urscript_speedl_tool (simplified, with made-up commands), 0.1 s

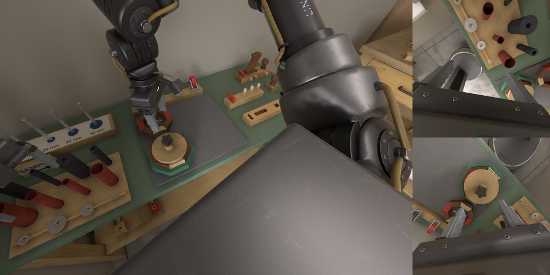R -144 365 335, 0 100 0, -13 0 -99, 70. L -386 355 114, 0 100 0, 23 0 97, 110. Camera 1465, 0 82 58, 100 0 0

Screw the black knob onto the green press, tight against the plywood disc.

halt
